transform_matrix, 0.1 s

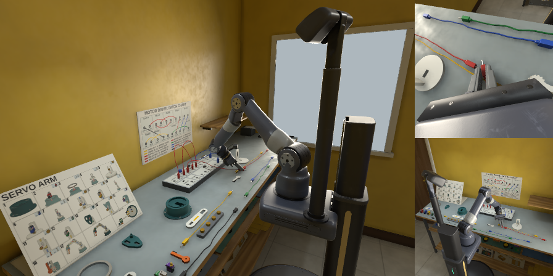R 408 -238 19, -55 -43 -71, -61 79 0, 11. Base. Camera -106 1036 606, 49 -83 -27, -87 -50 -3
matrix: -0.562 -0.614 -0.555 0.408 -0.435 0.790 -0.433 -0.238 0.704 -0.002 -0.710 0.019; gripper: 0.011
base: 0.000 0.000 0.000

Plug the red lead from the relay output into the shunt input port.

matrix: -0.578 -0.607 -0.546 0.408 -0.440 0.795 -0.417 -0.238 0.687 -0.001 -0.726 0.025; gripper: 0.000
